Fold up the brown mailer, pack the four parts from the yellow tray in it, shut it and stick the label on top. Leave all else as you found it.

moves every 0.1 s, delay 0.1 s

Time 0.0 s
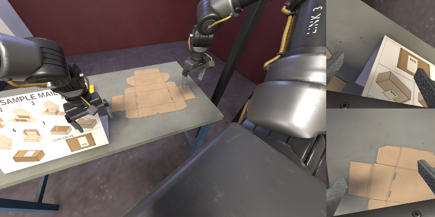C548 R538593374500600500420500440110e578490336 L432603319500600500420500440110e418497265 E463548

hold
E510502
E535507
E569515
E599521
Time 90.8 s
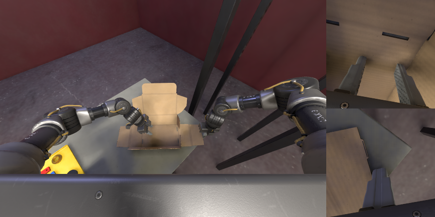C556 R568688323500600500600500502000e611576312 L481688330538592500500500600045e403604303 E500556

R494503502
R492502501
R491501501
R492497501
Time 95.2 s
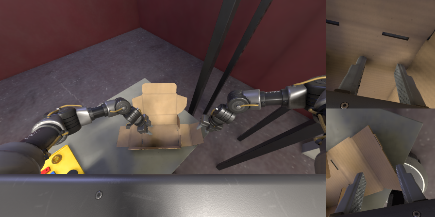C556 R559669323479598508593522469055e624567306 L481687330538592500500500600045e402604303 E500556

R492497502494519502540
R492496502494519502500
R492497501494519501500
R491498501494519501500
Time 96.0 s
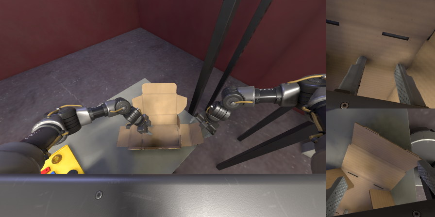C556 R552666322478598504563517424110e620568309 L481687330538592500500500600045e403604303 E500556

R486503502494519501500
R485505502494520501500
R483506502493519501500 L499506499
R483506502493520502500 L498492499500500501500
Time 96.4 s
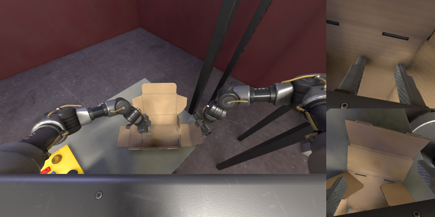C556 R547666323477597502541511410110e617570311 L481687330538592500500500600045e402604303 E500556

R483507501494519502500 L494475496500499500460
R482508499495519502500 L486457492501498498460
R481515498495517501500 L475457482502497497460
R479528498496514501500e479522503 L464465474503498496500
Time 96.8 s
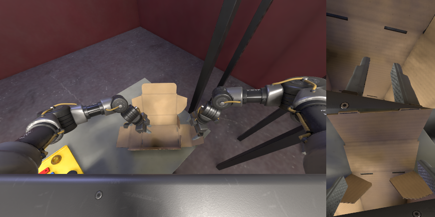C556 R541669322475597500516504401110e612574310 L479679327538592501499500600027e397601302 E500556

R483537499497509500500 L457475469503498496500
R490538500499504500500 L454479469503498495500
R497530501 L454481468503498495500
R501520499 L455481466504499494500e445477451
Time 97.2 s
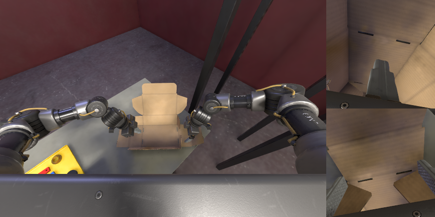C556 R535681322475597499502499400110e605583311 L464668317543590506495496600000e378595291 E500556

R501511499 L458488462504498494500
R501508499 L462499457504498493500
R499507500 L471512456504498493500
R499506500 L480520459505498493500
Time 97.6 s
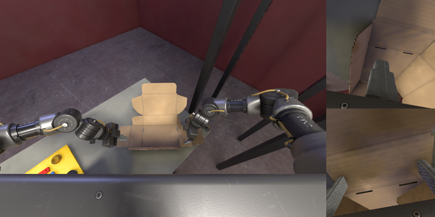C556 R535687322474597499502500400110e604587310 L448663303549586512492491599000e358587271 E500556

R500506500 L491523467504498494500
R500508500 L499520477503498496500
R500509500 L504514488
L503508495
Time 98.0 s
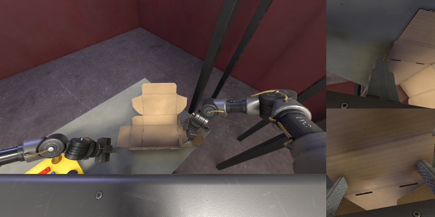C556 R535687323474597499502500400109e604588311 L443671291556581518489486598000e352587256 E500556

hold
hold
L501500501
L502501501
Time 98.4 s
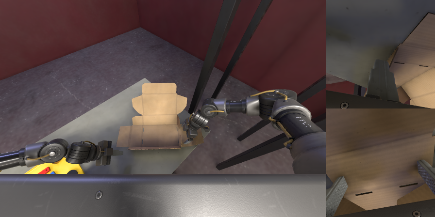C556 R535687322474597499502500400109e604588311 L444672289556581518488486598000e352588254 E500556

L508510503
L513519505
L516524506
L514521507
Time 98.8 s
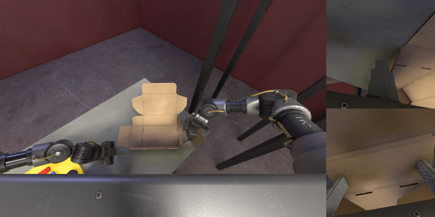C556 R535687323475597499502500400109e604588311 L447677290556581518488486598000e354592255 E500556

L510512514
L505503522499501501500
L504496527498501502500
L507494527497501502500
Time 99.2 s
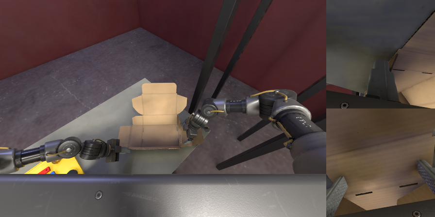C556 R535687323475597499502500400109e604588311 L450681295556581517489486598000e359598259 E500556

L512494525497502502500e512501528
L515495523497502503500
L519497520496502504500
L521499518496502506500
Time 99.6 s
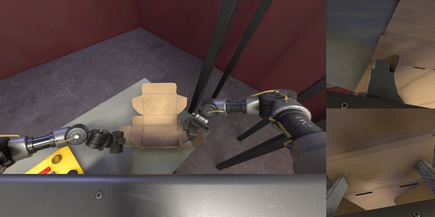C556 R535687323475597499502500400109e604588311 L455679304553584513491490599000e363598269 E500556

L522501516495503510500
L522502515494503512500
L522503515494503513500
L522504513494502513500
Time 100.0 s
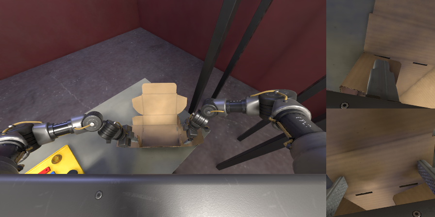C556 R535687323475597499502500400109e604588311 L463679310543590506496496600000e374601283 E500556

L523506507494502513500
L523507500494502513500
L522509493494502513500
L521509487494501513500e548499528
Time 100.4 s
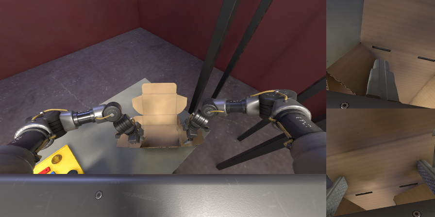C556 R535687322475597499502500400109e604588311 L471681311527596498499502600000e391603298 E500556

L520509483495501511500e543495525
L517508483497501508500e535494520
L511506488e521497511
L503502497499500501500
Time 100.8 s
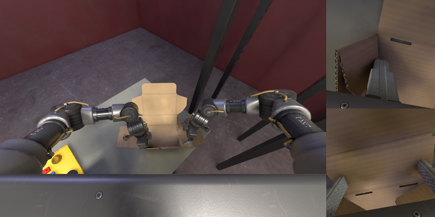C556 R534688322474597499502500400109e603588311 L478684305515599493499508600000e407602307 E500556

L493497510501499497500
L483494519503499493500
L474494523505499487500
L469494520507499483500
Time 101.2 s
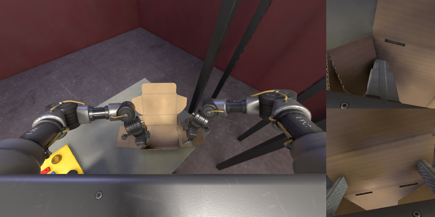C556 R534687322474597499502500400109e603588311 L475682309520598495499505600000e404600307 E500556

L471496510507498484500
L477498500506498487500
L482499494505498489500
L483497492505498490500
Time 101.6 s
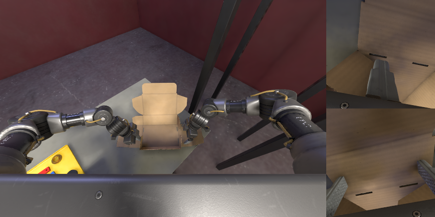C556 R535687323475597499502500400109e604588311 L465681311538592504497497600000e383598294 E500556

L486479493503498492500
L489463496501499494500
L485461509498502494500
L476472522495504493500
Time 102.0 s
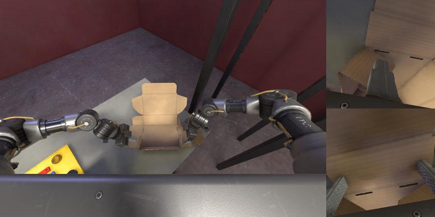C556 R535687323475597499502500400109e604588311 L460671309547588508495494600000e371595285 E500556

L469488534492505491500
L467498539490506490500
L469504543491506491500e507489517
L473506546493505493500e516493525
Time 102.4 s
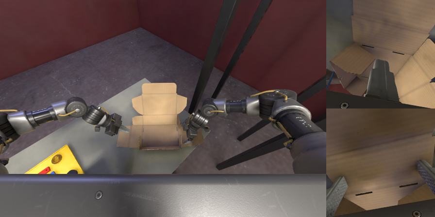C556 R535687323475597499502500400109e604588311 L448667321557582496501504600000e366587285 E500556

L480508550496503496500e523495530
L487509552497501498500
L491510552
L495511549
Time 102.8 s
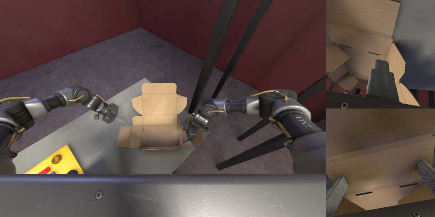C556 R535687323475597499502500400109e604588311 L440669340562578489506510599000e374584296 E500556

L501514536
L507515523
L507512510
R500509500
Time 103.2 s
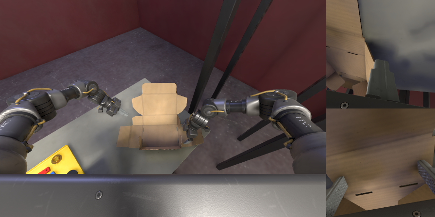C556 R535687322474597499502500400109e604588310 L441674352562578489506510599000e388585307 E500556

hold
hold
L500501502
hold
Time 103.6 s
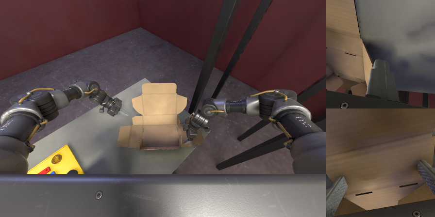C556 R535687323475597499502500400109e604588311 L442675352561578489505510599000e389586308 E500556

hold
L507510500
L515520500
L519525499
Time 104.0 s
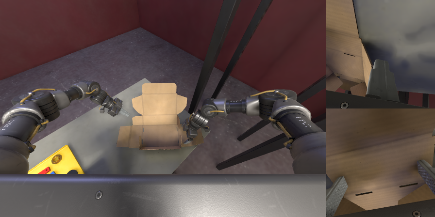C556 R535687323475597499502500400109e604588311 L443677352561578489505510599000e390587308 E500556

L518521498
L512510490501499501500
L507499482502498501500
L505491478504497502500
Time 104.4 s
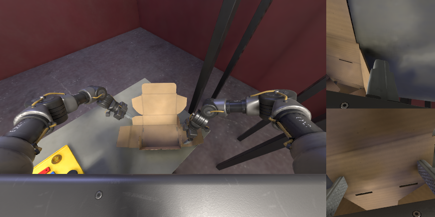C556 R534687322474597499502500400109e603588310 L449683349561579490505509599000e394592307 E500556

L508488478505497502500
L513489481505496502500
L517490482506496502500
L520494485507495505500
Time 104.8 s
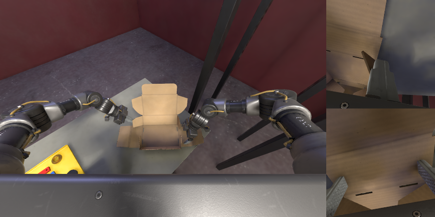C556 R535687323475597499502500400109e604588311 L452678341559581498500503600000e382593298 E500556

L521496486508495508500
L521499488509494511500
L522501490510494514500
L522503490509495515500
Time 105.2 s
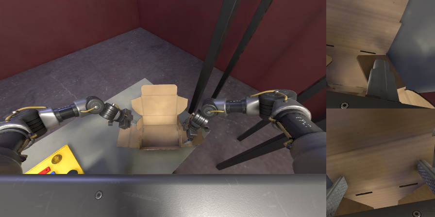C556 R535687323475597499502500400109e604588311 L460677335549586512493490599000e379595294 E500556

L523505492507497515500e526507517
L523508495505498515500
L523510500504499516500
L522511506503499516500
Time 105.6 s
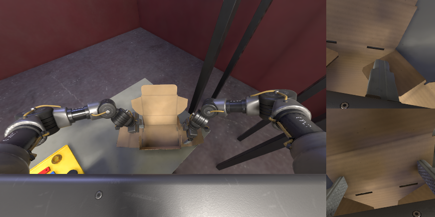C556 R535687323475597499502500400109e604588311 L468678332530593522491479597000e387597299 E500556

L520512512502499516500
L518513518502499514500
L516512519501500511500
L510509513500500507500
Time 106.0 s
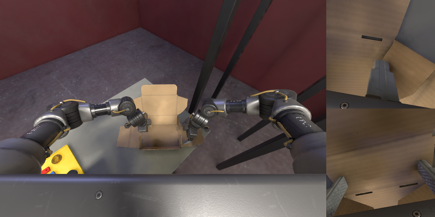C556 R535687323474597499502500400109e604588311 L476683336512596526495474597000e406600308 E500556

L503503505500500502500
L493496493499500496500
L485491485498501491500
L480491485498501489500
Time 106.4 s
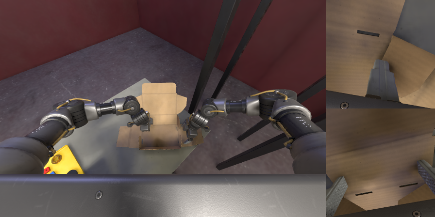C556 R534687322474597499502500400109e603588311 L476683336511596525495475597000e410600309 E500556

L481494489498500488500
L483495493497500487500
L484495496497501487500
L483497500496502487500
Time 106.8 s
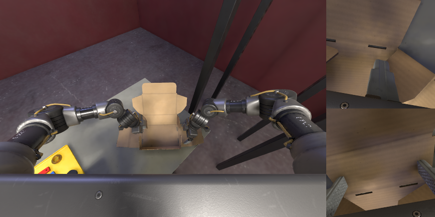C556 R535687323474597499502500400109e604588311 L469680332527594522492479597000e394599302 E500556

L482499504495503487500
L481499508494503486500e475490487
L482496509493503487500
L486480510495502490500
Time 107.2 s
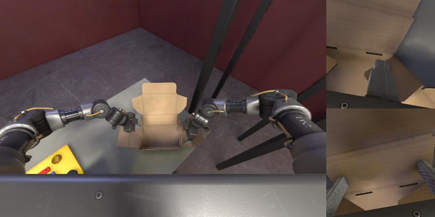C556 R535687323474597499502500400109e604588311 L462679333543589515492487599000e382597295 E500556

L493464508496502495540
L500456499496502503540
L506460487495502509540
L510470478494502514540
